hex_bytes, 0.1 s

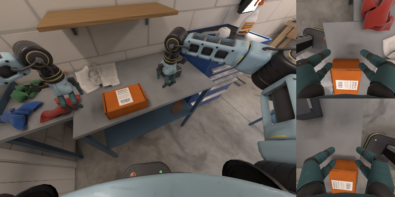R 89 371 413, -5 99 13, 36 14 -92, 49, tips 19 -33 131, 19 33 131, -19 33 131, -19 -33 131. L -330 370 274, 0 100 0, -36 0 93, 66, tips 19 41 126, 19 -41 125, -19 -41 125, -19 41 125. Base. Head -6 52. Camera 514, 0 79 61, 100 0 0

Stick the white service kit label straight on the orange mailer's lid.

7F38097F78008008008DC80080080080080080080080080080080080080080080080080080069C800800800800800800800800800800800800800800800800800
